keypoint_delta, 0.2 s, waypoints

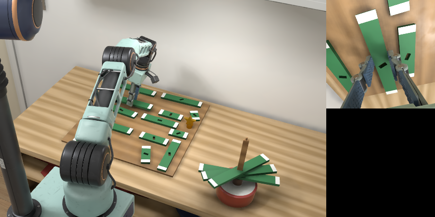R -92 1060 1426, -20 98 8, -37 0 -93, 33. Base. Camera 1105, 2 61 79, 100 -4 0

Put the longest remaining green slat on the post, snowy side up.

R541442457488499485509499499 B500500500
